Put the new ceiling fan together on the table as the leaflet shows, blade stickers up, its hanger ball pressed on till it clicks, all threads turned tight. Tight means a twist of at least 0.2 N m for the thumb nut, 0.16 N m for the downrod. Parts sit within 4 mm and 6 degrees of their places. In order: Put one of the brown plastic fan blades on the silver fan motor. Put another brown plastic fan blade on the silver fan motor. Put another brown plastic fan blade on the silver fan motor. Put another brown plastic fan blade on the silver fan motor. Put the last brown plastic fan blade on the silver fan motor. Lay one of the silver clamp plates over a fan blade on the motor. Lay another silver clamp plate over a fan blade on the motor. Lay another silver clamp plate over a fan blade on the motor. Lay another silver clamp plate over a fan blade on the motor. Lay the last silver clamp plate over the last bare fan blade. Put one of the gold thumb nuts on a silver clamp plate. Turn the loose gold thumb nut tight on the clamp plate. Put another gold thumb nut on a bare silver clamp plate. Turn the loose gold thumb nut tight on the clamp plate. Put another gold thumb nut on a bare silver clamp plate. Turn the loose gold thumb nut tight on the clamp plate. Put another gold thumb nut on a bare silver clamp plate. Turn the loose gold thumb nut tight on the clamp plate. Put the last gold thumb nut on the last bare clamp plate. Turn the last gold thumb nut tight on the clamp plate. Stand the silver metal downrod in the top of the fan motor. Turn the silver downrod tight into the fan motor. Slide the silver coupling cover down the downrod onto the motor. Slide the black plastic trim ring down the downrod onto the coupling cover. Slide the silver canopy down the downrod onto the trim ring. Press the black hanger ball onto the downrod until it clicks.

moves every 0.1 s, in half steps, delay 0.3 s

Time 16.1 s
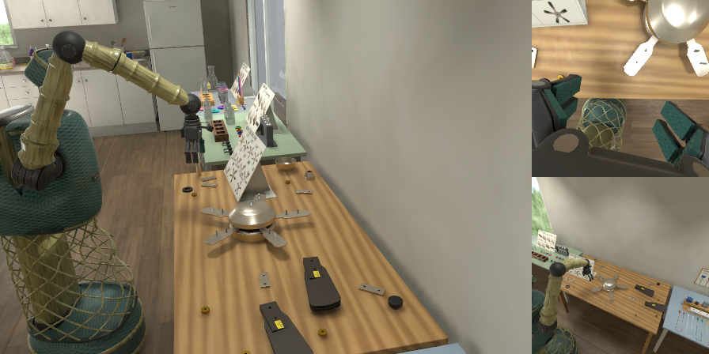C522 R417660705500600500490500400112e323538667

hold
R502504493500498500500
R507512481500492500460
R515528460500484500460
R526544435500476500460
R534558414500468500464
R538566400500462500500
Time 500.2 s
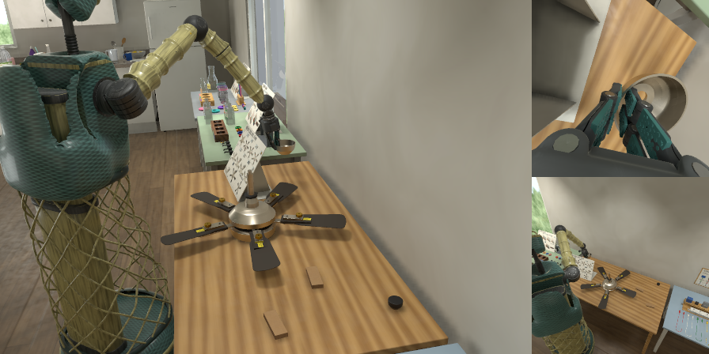C522 R503681806519598507594480528009e415533788

R483404405498548501500e434458498
R480422395498552501500e444472501
R478442383498558501500e459486502
R477466373498564501500e477498505
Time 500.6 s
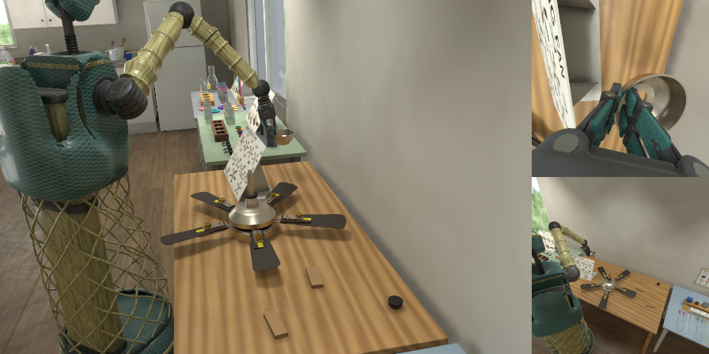C522 R499660787520598500598480495009e402519786

R475486367496566501500e494508508
R474494365496566501500e509514508
R472494364498568501500e518516505
R472492364498568501500e528516502
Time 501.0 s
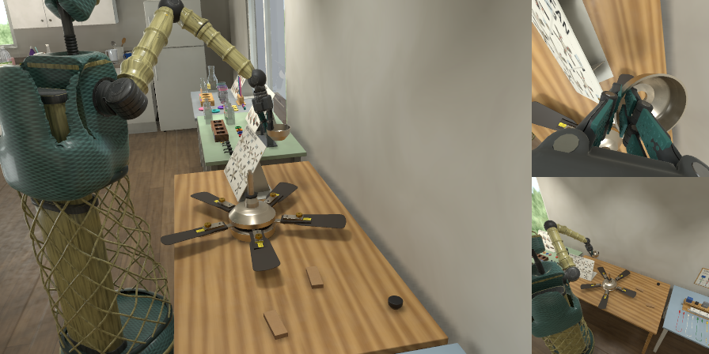C522 R494647762518598492587480455009e393514785

R472492364498568501500e537518499
R474492364498568501500e547520496
R474494365498568501500e558522490
R474496364498568501500e569522485
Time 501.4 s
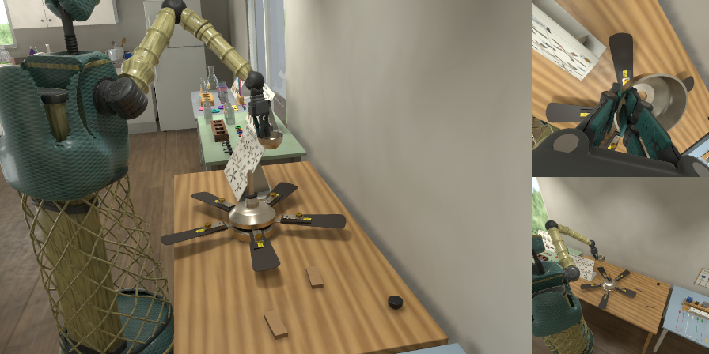C522 R489646734511598485556481419009e397515785

R474498370498564501500e573522479
R476506390496554501500e572526475
R482514411496544501500
R488516441498530501500
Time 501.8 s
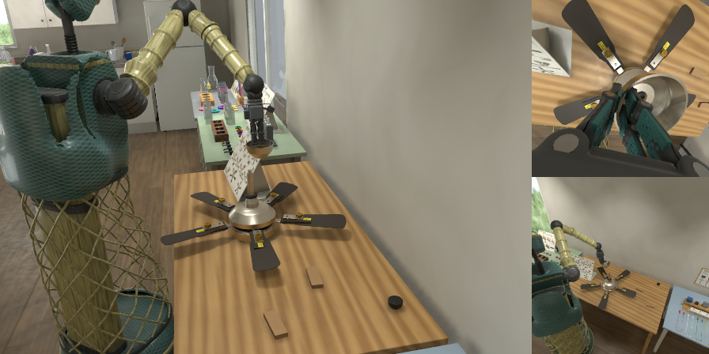C522 R483644705502598482510482402009e410518782

R491512465498518501500
R495506485498508501500
hold
hold
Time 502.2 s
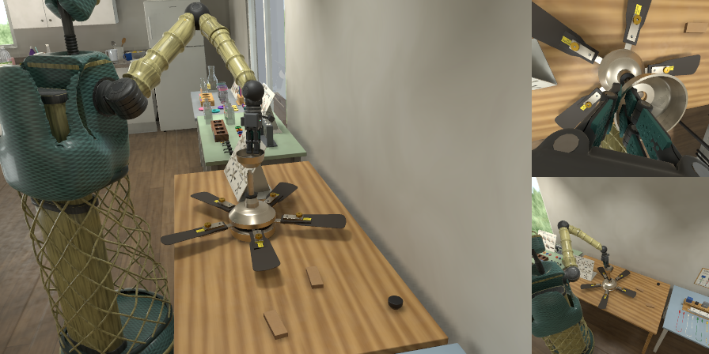C522 R479647686495598482477481404009e423522777

hold
R498502501498500501500
R496508501
R497510503497500499500
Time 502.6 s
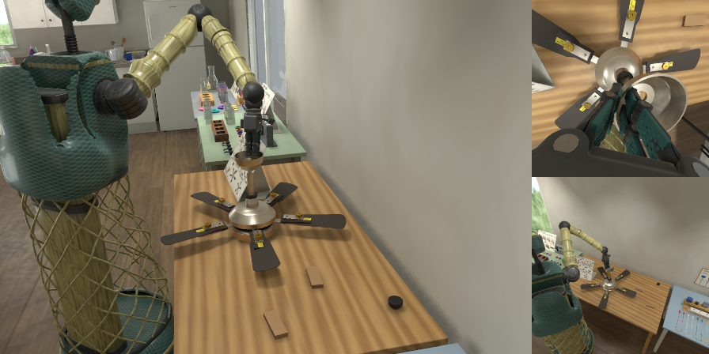C522 R479648684494598481474481405009e425524776

R499508503
R498508501
R497508499
R497508499e506498494
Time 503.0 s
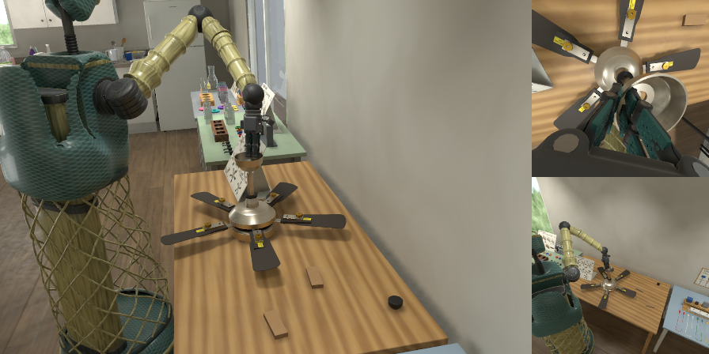C522 R478649684495598480474480406009e425525777

R500508500
R500508500
R498508501
R499508503
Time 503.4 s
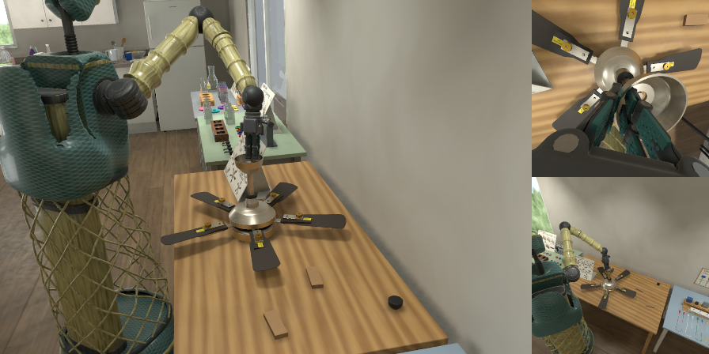C522 R478651684495598480474479406009e426525777

R498508501
R498508501
R498508501
hold
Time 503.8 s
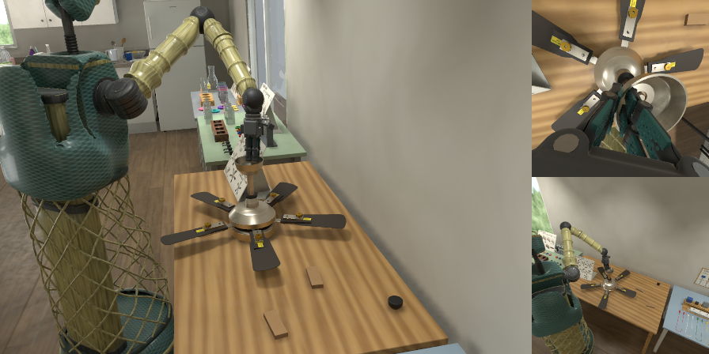C522 R478654684495598480474479406009e428526777

R500500500
hold
hold
R497508499
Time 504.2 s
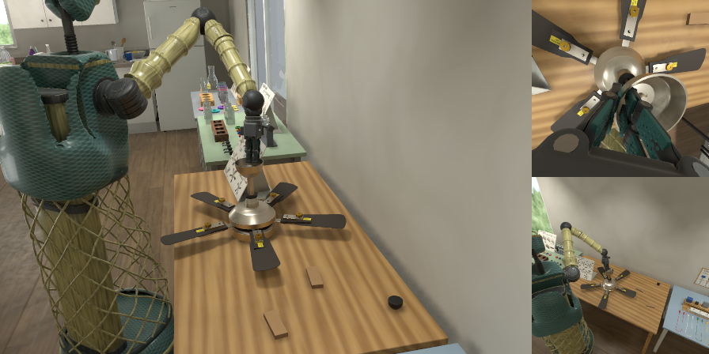C522 R478655684495598480474479406009e429527776

R497522499
R500540500
R501554502e532522488
R498562501
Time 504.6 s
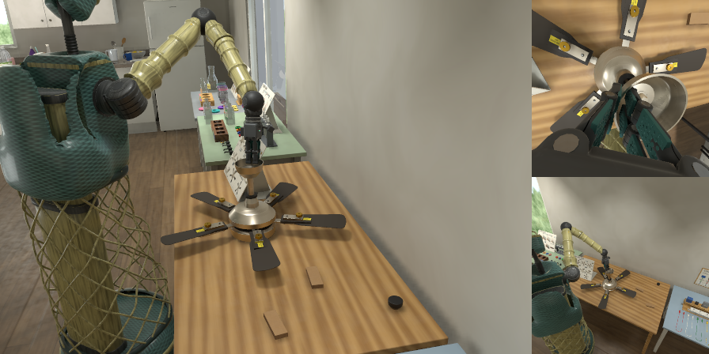C522 R478657684495598480474479406009e429527776

R498558501
R498544501
R498526501
R498510501
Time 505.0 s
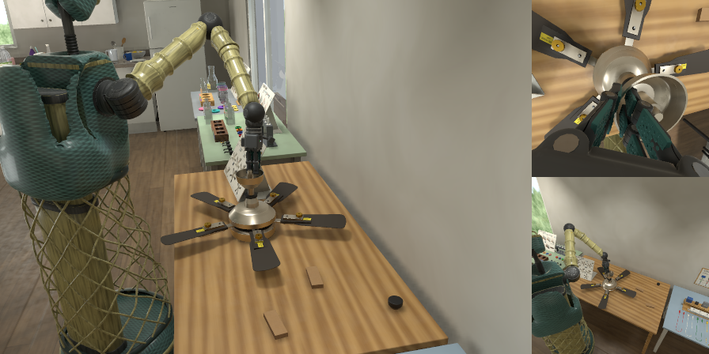C522 R478669684494598480474479406009e436532774

R498502501
hold
hold
hold
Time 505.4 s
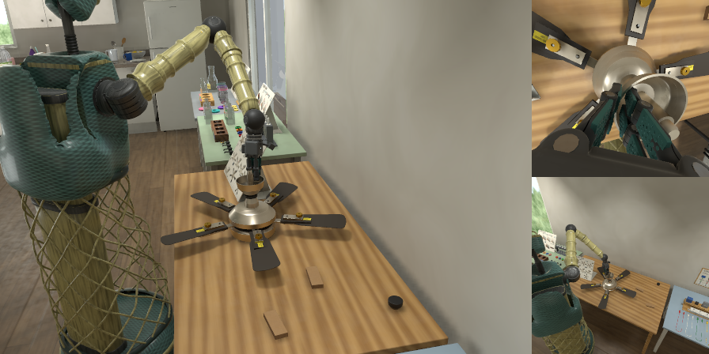C522 R478674684495598480474479406009e439536773

R500502500
R500506500
R498510501
R498510501
R498508501
R498498501
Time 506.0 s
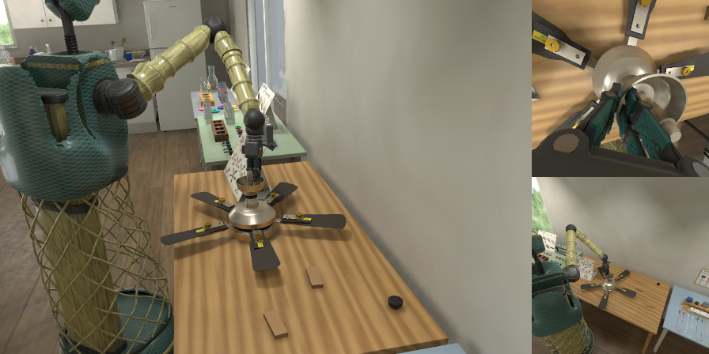C522 R478675684495598480474479406009e440537773

hold
hold
hold
hold
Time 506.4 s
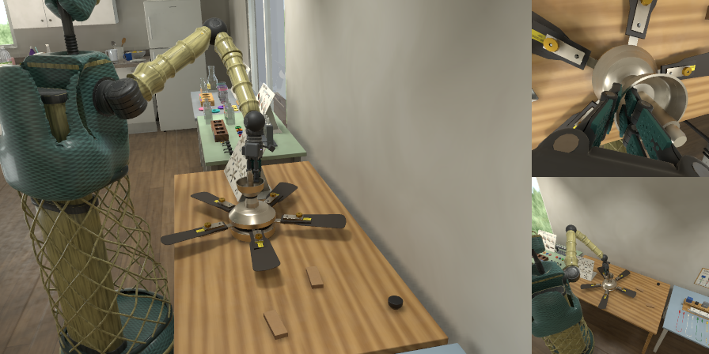C522 R478676684495598479474479406009e440538774

hold
hold
R499500498500500500515
hold
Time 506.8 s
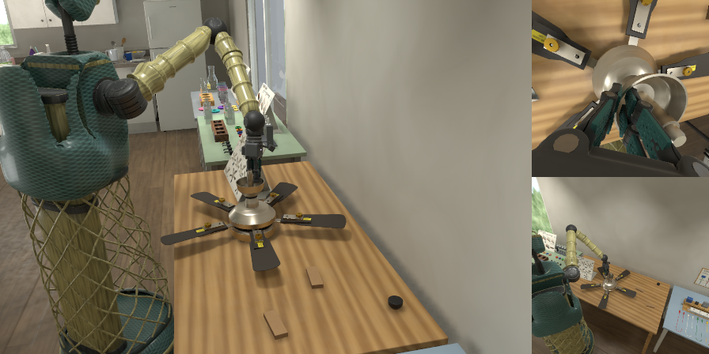C522 R478676684495598480474479406009e440538773

hold
hold
hold
hold
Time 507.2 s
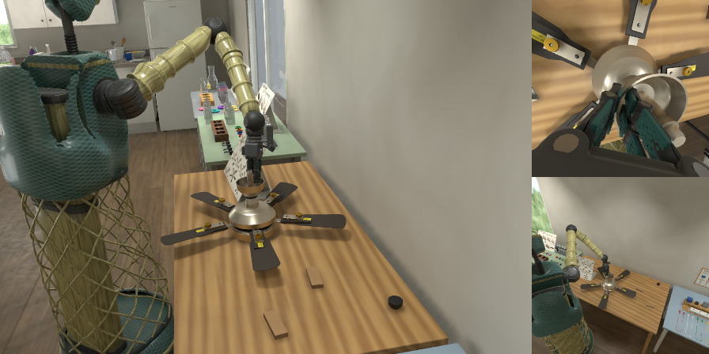C522 R478676684495598480474479406009e441538773

R498498501
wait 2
R501486504
R502470506
R500444506
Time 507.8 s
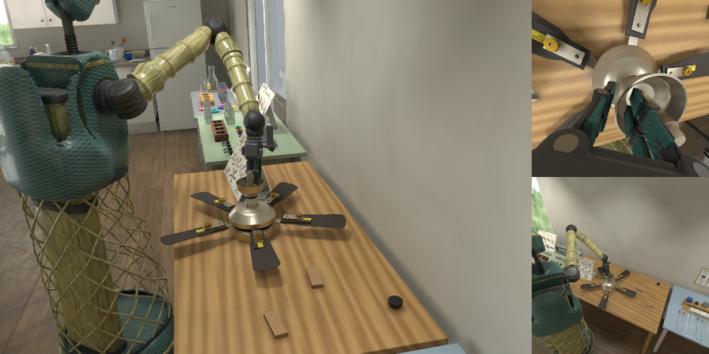C522 R478676684495598480474479406024e441538773

R499418504e452458515
R499398503e443450514
R498388501e437450514
R498394501e441458512
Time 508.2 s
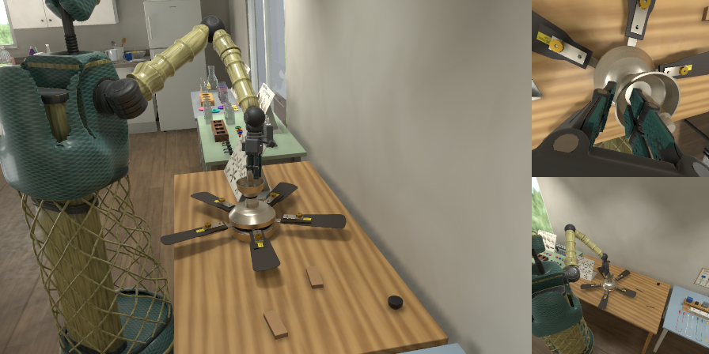C522 R479670685495598480474479406024e436535775

R500408500e451468511
R500434500e466480506
R500460500
R500482500
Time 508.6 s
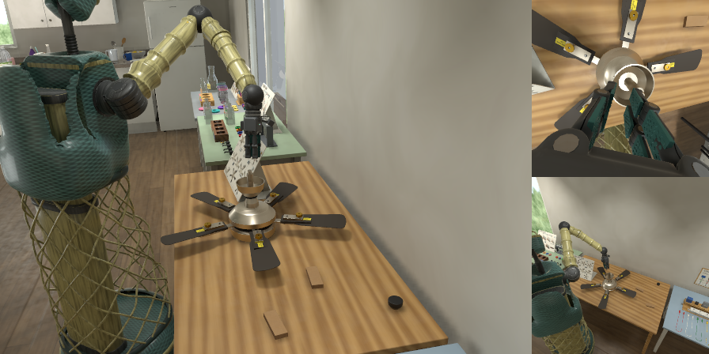C522 R479648685495598480474480406024e423524778

hold
hold
R499500498
hold
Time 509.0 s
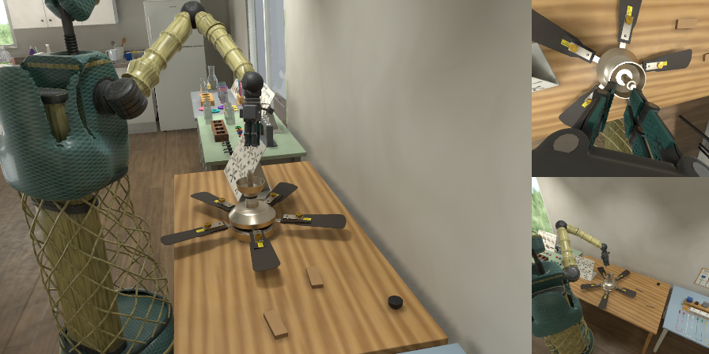C522 R479638685495598480474480406024e418520779

hold
R499500498
hold
hold
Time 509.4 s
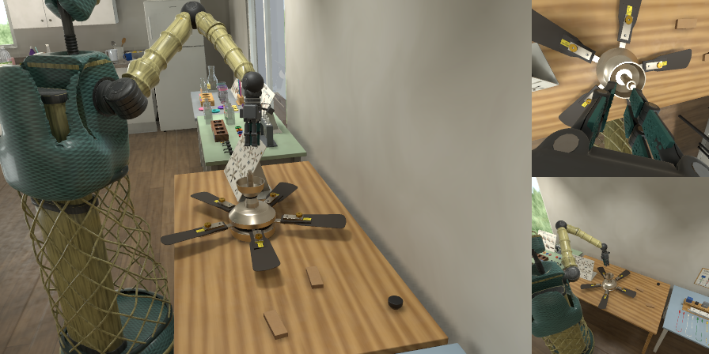C522 R479638685495598480474480406024e418521779

hold
B500500503
B500500512
B500500524
R497498505 B500500537
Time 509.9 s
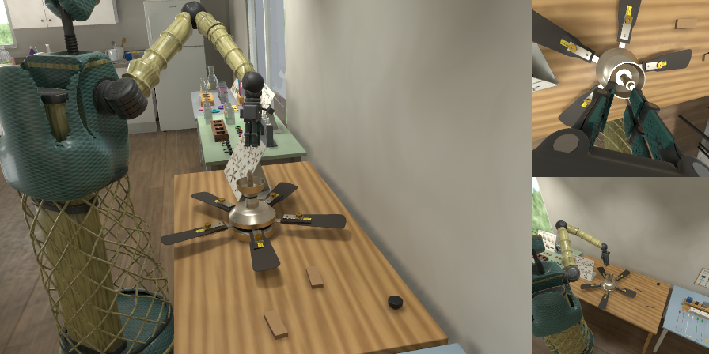C522 R479638685495598480474479406024e418521779

B500500549
R497498505 B500500559
B500500565
B500500571
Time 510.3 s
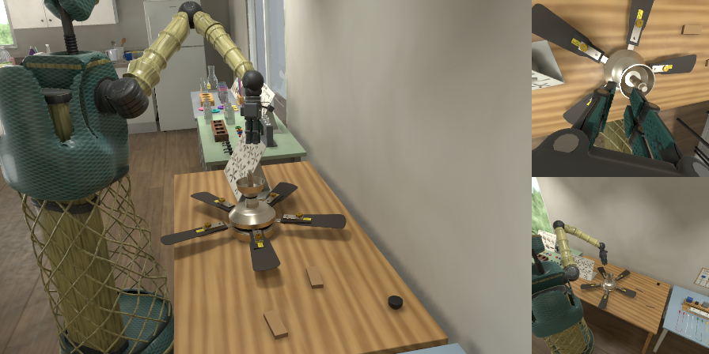C522 R479638697496598480480480404024e413521786

B500500576
B500500577
R498498501500498500500 B500500575
B500500571
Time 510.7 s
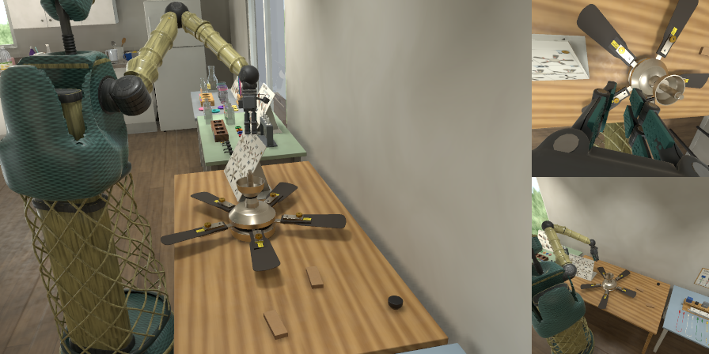C522 R475638731500598480499480402024e392521806

B500500564
R499500498 B500500557
B500500548
R499500498 B500500536
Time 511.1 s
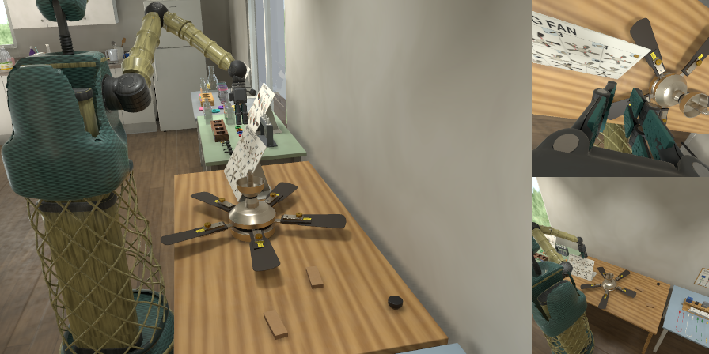C522 R463638769505598480522479405024e365521823

R501500496 B500500523
R503500495 B500500510
R503500497500502500500 B497500502
B492500499
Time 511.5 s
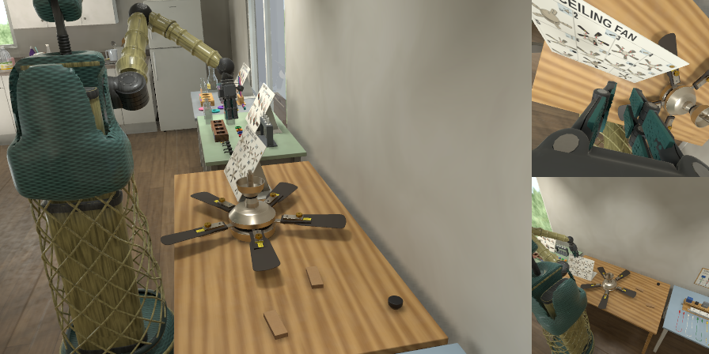C522 R450638791508598481536479409024e346521831

B486500499
B479500500
B473500500
B468500500
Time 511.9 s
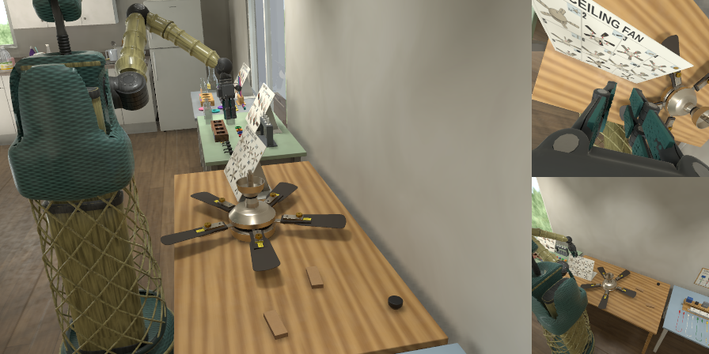C522 R449638792508598480536479409024e344521830

B461500499
B456500499
B451500500
B447500500
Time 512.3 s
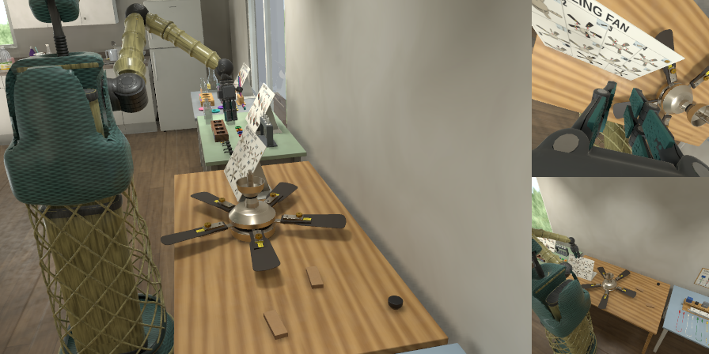C522 R451638781508598481536479409024e346521819

R499498496 B443500499
B438500499
B435500499
B432500499
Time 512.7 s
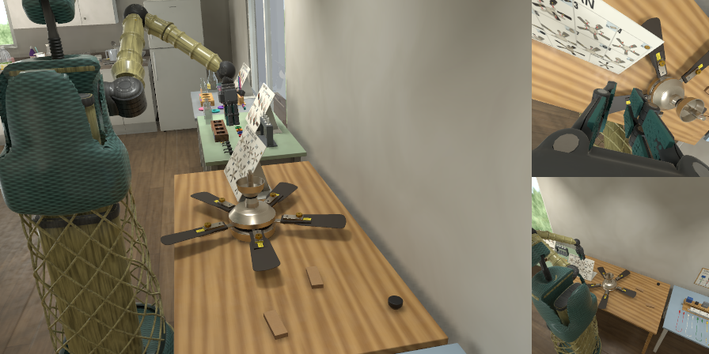C522 R455638760508598481536479409024e349521799

B429500499
B428500499
B427500499
B426500499
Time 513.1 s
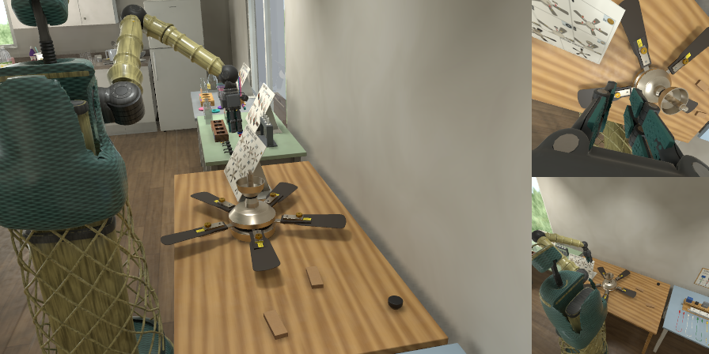C522 R459638732508598481536479409024e355521771

B426500499
B427500499
B428500499
B429500499
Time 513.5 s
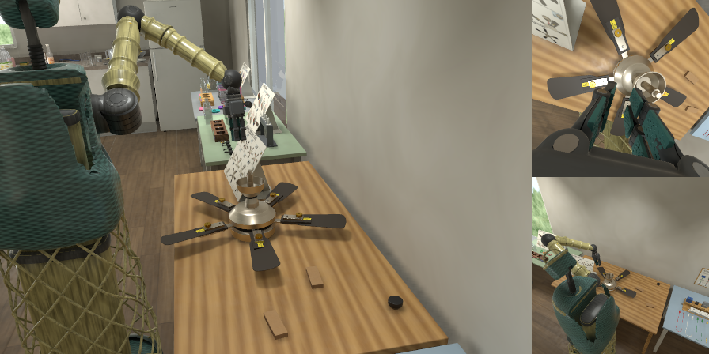C522 R465638701508598481536479409024e360521740

B431500499
B434500499
B437500499
B441500499
